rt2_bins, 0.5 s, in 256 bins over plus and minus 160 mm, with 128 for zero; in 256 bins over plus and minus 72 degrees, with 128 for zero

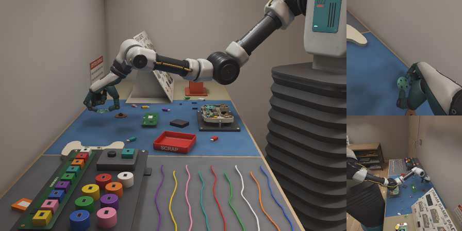R 645 -374 42, 0 0 -100, 93 -37 0, 21, tips 16 21 107, 17 71 108, 6 44 68, -10 41 61, -21 40 55. Base. Camera 942 652 372, -46 -83 -31, -88 48 0

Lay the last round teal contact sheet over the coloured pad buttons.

0 54 173 134 128 128 179 206 128 128 128 128 128 128 128 128 128 128 128 128 128 128 128 128 128 128
